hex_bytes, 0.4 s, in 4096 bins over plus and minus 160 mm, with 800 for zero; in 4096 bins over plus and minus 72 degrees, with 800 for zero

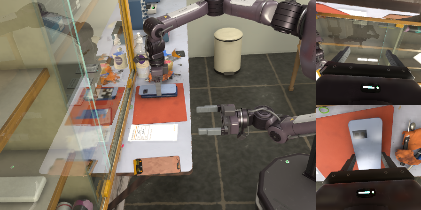R -63 773 1215, 0 100 0, 5 0 100, 77. L 86 697 869, -100 0 5, -5 0 -100, 110. Camera 1555, -5 58 81, 100 9 0

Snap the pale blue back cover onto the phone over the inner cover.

7AA8098587FE7FF80E5A1800800800800800800000
